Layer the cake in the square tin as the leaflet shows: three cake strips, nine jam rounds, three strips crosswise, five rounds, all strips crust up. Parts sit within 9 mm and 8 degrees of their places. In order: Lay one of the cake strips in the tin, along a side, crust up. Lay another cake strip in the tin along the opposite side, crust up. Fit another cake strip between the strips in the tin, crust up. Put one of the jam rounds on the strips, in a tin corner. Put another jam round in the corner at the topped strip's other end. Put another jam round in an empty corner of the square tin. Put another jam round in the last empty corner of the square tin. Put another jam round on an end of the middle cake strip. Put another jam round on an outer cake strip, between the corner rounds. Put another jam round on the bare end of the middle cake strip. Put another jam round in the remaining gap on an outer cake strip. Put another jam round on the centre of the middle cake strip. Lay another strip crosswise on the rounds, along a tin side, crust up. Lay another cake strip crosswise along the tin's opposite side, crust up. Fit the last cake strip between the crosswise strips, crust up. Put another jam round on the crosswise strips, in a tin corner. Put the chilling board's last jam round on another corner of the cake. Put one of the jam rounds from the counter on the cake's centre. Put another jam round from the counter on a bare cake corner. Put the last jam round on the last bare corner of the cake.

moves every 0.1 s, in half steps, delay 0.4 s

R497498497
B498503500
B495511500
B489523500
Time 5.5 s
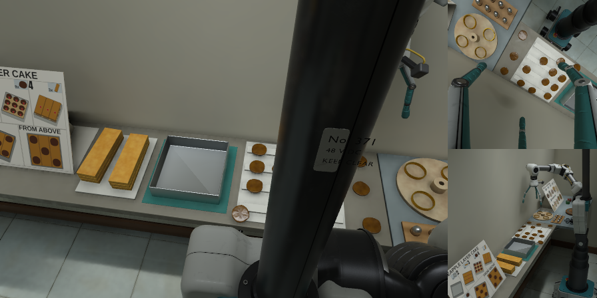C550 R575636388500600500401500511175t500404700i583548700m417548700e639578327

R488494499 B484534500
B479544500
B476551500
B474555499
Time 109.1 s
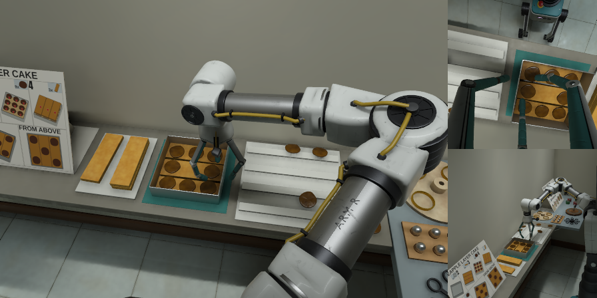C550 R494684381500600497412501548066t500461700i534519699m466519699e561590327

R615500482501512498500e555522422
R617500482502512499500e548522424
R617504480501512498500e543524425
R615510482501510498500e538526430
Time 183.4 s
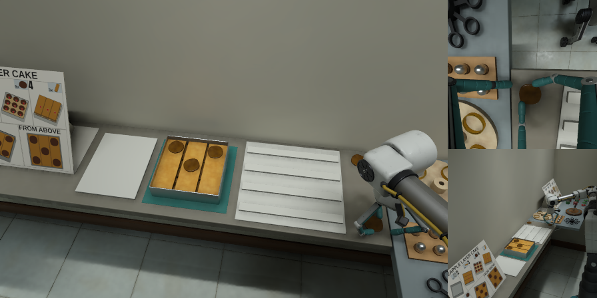C550 R596703346511599491423514562046t500471675i526514675m474514675e594613262

R447450512499504498500
R414448520499506498500t500500499i496499498e498482537
R387454525497508497500e497472555
R376462528496510499500
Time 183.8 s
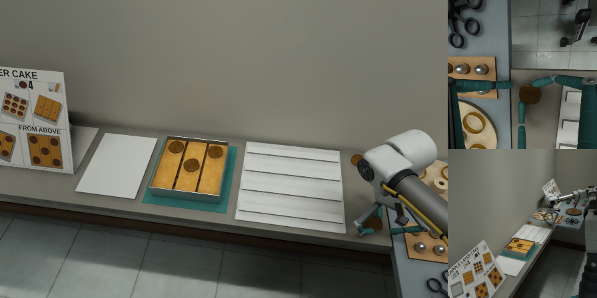C550 R595702346511599491423514562046t500472674i527514674m474514674e594613262

R374474528496510499500m504499498
R374484528496508499500
R372492527496508499500
R372496529498508499500t500500499e473476590
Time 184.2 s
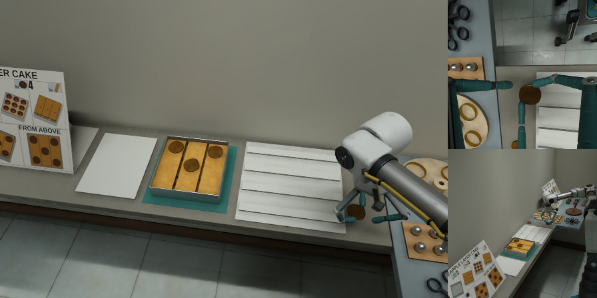C550 R580694350512599490426516565046t500472673i526513674m473514674e593610268

R372498529498508499500e466472594
R372498529499508498500i496500498
R372498529498510499500m504500498
R372498529498510499500
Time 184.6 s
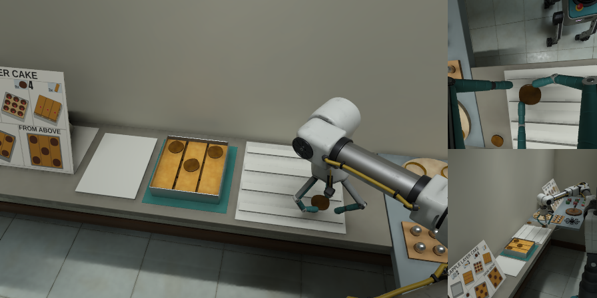C550 R558691355513598487430519569046t500472673i526513673m473514673e591605283

R372498529498508499500i496499498e438484599
R372498527499508498500m504499498e429484599
R372498529499508498500e424486595
R372498529498508499500t500500499e422494588
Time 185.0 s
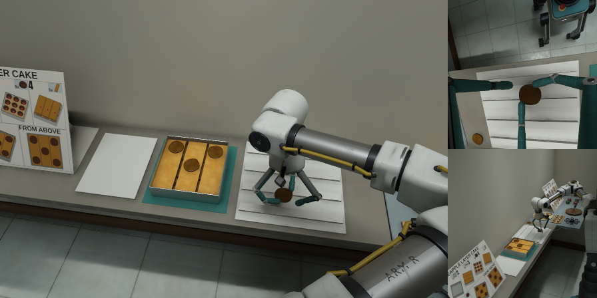C550 R535691361514598485434521572046t500472672i526514673m473514673e583600301

R374498530498508499500e417494583
R376496528498508499500
R394498523498508499500i496499498
R419498517500506500500m504499498
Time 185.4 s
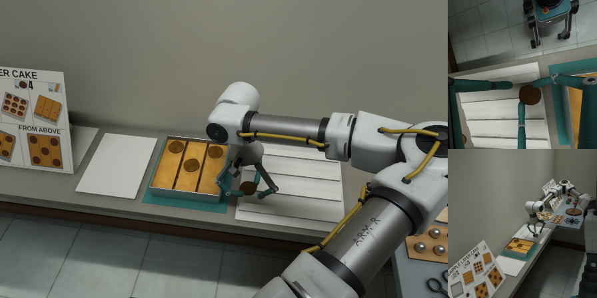C550 R512692367515597482438523575046t500472672i526513673m473513672e570597320

R452498510
Ri496500498
R494498498
R499498498500500500500
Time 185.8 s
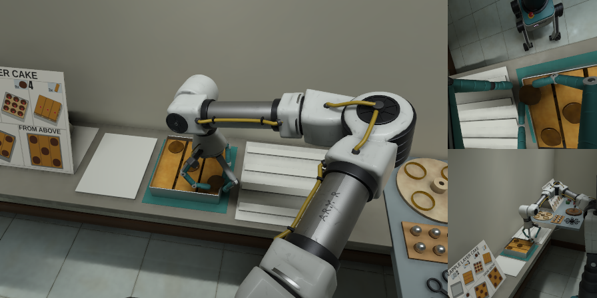C550 R491692371515597480442525578045t500472671i526513672m473513672e554596335

hold
Rt500500499
Rm504500498
hold
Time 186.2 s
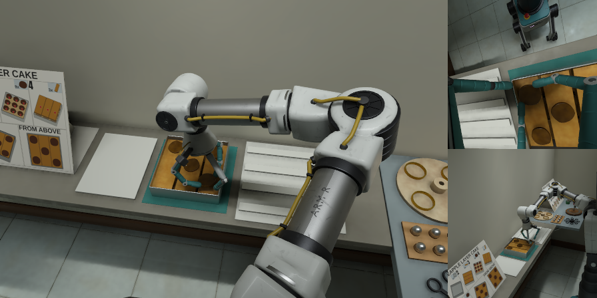C550 R487691372514597480443524578046t500472671i527513672m473513672e550596338

Rt500501500i496499498
hold
Rm505499498
hold
hold
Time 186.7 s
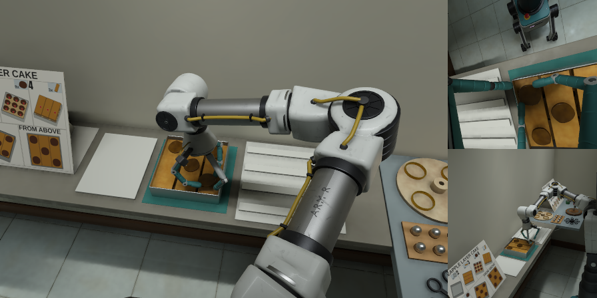C550 R487692372514597480443525578046t500472670i527513672m473513671e550596338

hold
R498510499
R499522498
R499528498
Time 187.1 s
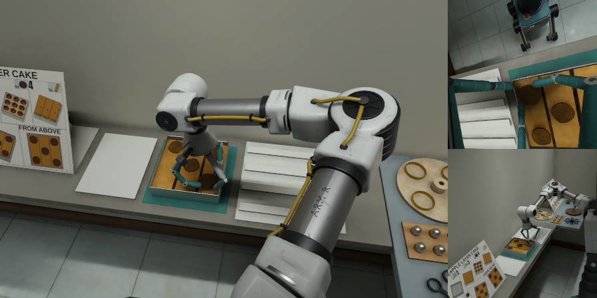C550 R487692372514597480443525578045t500473670i527513671m474513671e550596338

R501522498
R499508498
R499496498
R498486499t500498502i497501501m502501501
R498482499t500495506i500502505m499503505
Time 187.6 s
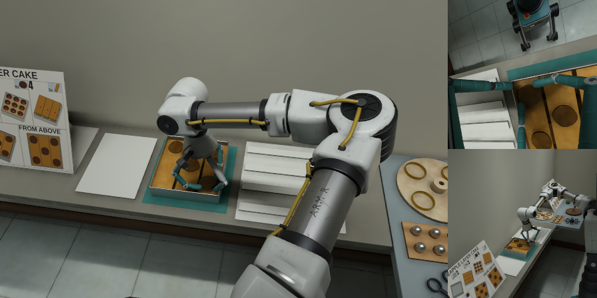C550 R487695372515597480443525578045t500473670i527513671m474513671e550598338

R498482499t500492515i504504514m496504514
R496484499t500496512i502502511m498502512
R496488499t500495509i505503510m495503510
R496490499i503502504m497502504
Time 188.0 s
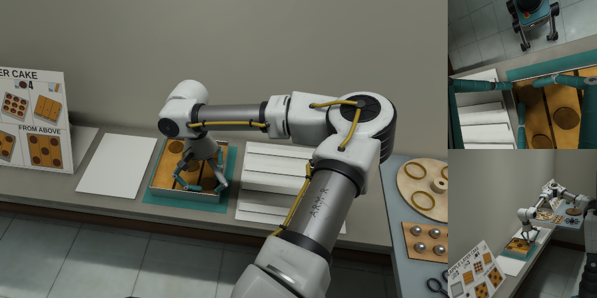C550 R487696372515597480443525578045t500473671i527514671m474513671e550599338

Rm498501502
hold
hold
R506478500500502500500t500499503i501501503m499500503e506486493
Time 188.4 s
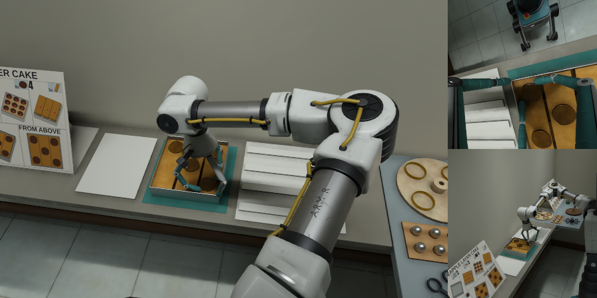C550 R487693372514597480443525578058t500465686i531518685m469518686e550598338

R522460504502504499500e519478482
R559460512506512500500i500500502e543478464
R595476518508520500500
R620492524508526500500
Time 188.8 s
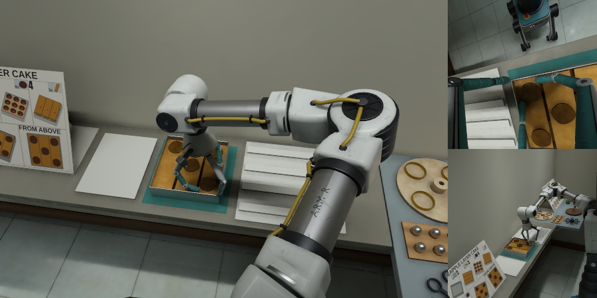C550 R487693373514597480443525578063t500462687i533519688m467519688e550597338

R629496527508528500500
R629494529510528501500e567510436
R629494527511528499500e558508439
R627494529511528499500e551506441
